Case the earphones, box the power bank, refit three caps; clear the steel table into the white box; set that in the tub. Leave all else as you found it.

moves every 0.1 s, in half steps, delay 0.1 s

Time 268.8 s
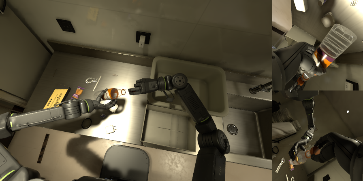C568 R503640305425564513437434460023t513520604i520555605m505555605r492536547l482536543e588642249 L474664309555510583447428544051t512494604i518430605m503429605r490429602l476433592e376617252

hold
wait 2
R499498497
Rt500516496r500501500
L501500498
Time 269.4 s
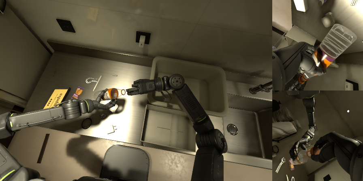C568 R502641305425564513436434460023t513520604i520555605m505555605r492536547l482536543e586643250 L474664309555510583447428544051t512494604i518430605m503429605r490429602l476433592e376617252

hold
hold
R496500499499498502500t502523493i498489497m500490496
R492502502t503525492i498488496m500489495
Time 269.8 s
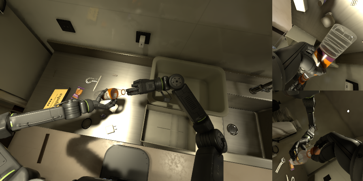C568 R501641305425564513436434460023t512520604i520555605m505555605r492536547l482536543e586643250 L474664310555510583447428544051t512494604i518430605m503429605r490429602l476433592e376617252

R486502503498498503500 Lt502485499m501504500
R486502503498498503500i498487496
hold
R496500499
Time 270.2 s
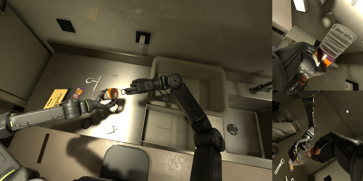C568 R499642306423563511438432461022t512520604i520555605m505555605r492536547l482536543e584644251 L474664310555510583447428544051t514494604i518430605m504430605r490429602l476433592e376617252

hold
hold
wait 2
Lt499484499
hold
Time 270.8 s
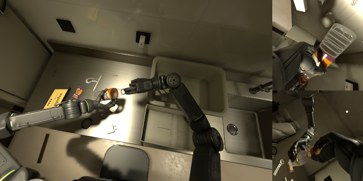C568 R499642306423563511438432461022t512520604i520555605m505555605r492536547l482536543e583644251 L474664310555510583447428544051t514494604i518430605m504430605r490429602l476433592e376617252

hold
R499502494506506502500
R494506494511512505500
R494510491519520510500
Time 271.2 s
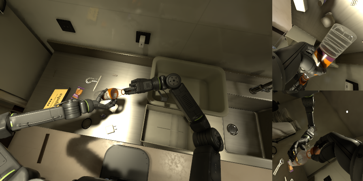C568 R498642306423562514438432461022t512520604i520555605m505555605r492536547l482536543e584645250 L474664310555510583447428544051t513493605i518430605m504429605r490429602l476433592e376617252

R494512487524526514500
R496510488521522512500
R496506492514514507500
R496502499
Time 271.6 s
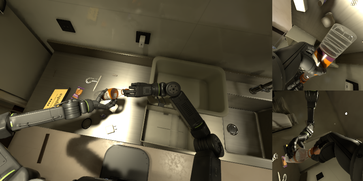C568 R497644305422555530437433460022t512520604i520555605m505555605r492536547l482536543e586651244 L474664309555510583447428544051t513493605i518430605m504429605r490429602l476433592e376617252

R495500504503504502500
R496500507
R496498507500500500500
R494498506497494498500
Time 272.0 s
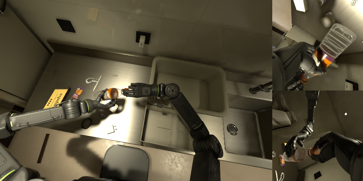C568 R497644306422554532437433460022t512520604i520555605m505555605r492536547l482536543e586651244 L474664310555510583447428544051t513493605i518430605m504429605r490429603l476433592e376617252

R495500504490488493500
R495500504483482489500e486470536
R495502504477478487500
R494502501477476487500
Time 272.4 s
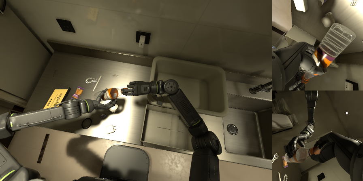C568 R496644307423560521438433460022t513520604i520555605m505555605r492536547l482536543e583648249 L474664310555510583446428544051t514493605i518430605m504430605r490430602l476433592e376617252

R496502499480478487500
R497500498485484490500
R497502498
hold
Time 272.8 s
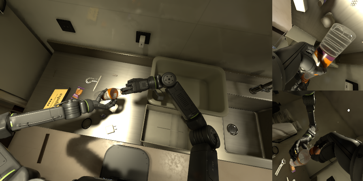C568 R495645307425565508438433460022t513520604i520555605m505555604r492536547l482536543e580644253 L474664310555510583447428544051t514493605i518430605m504429605r490430602l476433592e376617252

L504498498
Lt497485499r500502499
hold
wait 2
Re481522497
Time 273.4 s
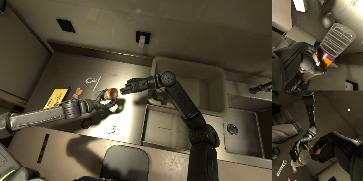C568 R495645307425566506437433461022t513520604i520555605m504555604r492536547l482536543e579644254 L474664310555510583447428544051t514493605i518430605m504429605r490430602l476433592e376617252

Re468538493
Re459546490
R499502497492510502500 L505498496504498501500
R499502497479520503500 L505498496510494499500
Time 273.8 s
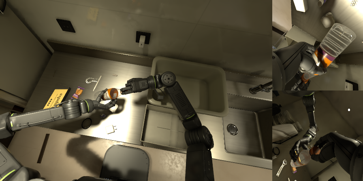C568 R495645307425566506437432462022t513520604i520555605m505555604r492536547l482536543e575649253 L474664310555510583446428544051t514493605i518430605m504429605r490430602l476433592e376617252

R499502497469528503500 L505500496513490499500t496485498m499504499r500502500
R499502497463532505500 L505500496516486498500
R498500499462534506500 L505498496517486497500
R500502500462536506500e530510472 L505498496517486497500
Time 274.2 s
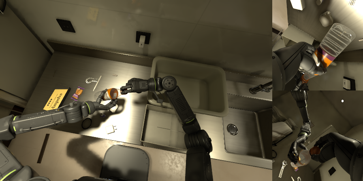C568 R495645307425566506434426485022t512520604i520555605m505555604r492536547l482536543e577653249 L474665309550503587444425535051t515493604i518429605m503430605r490430602l476433592e376623251

R500500500462536506500 L505498496517486497500t494485499
R499502497461536505500 L504498498518486498500
R499502497461534505500 L506498499518486498500
R499502497461534505500i497487496m501490497 L505498496517486499500
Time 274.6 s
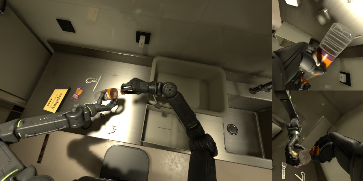C568 R495645307425566507436425514022t512520604i520555605m505555604r492536547l482536543e583653245 L474665310543495590440423524051t514493605i518430605m503430605r490430602l476433592e376628249

R499500497462534506500 L505498496516486498500
R499500497462536506500 L505498496517486497500
R499500497462536506500 L506498499518486498500
R499502497462536503500 L506498499518486498500
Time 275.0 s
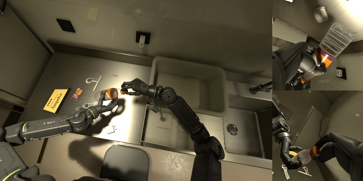C568 R495645308425565508443429541023t512520604i519555605m506555605r492536547l482536543e589651242 L474665310536486592438423513051t514493605i518430605m503430605r490430602l476433592e378633248

R499502497462534503500 L506498499517486499500
R498502496461534505500 L504498498516486498500
R498502496462534506500 L504498498517486497500
R498500496462534506500 L504498498517486497500t494485498
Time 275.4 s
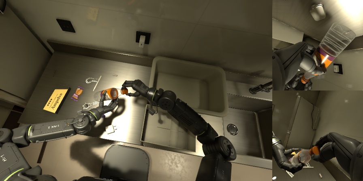C568 R495645308425566508453438563023t512520604i519555605m506555605r492536547l482536543e593645242 L474665310529479593437422503051t514493605i518430605m503430605r490430602l476433592e379637247

R498500496462534506500 L506498499518486498500
R498500496462534506500 L506498499517486499500
R498500496462534506500 L506498499517486499500
R498502499461536505500 L506498499516486498500
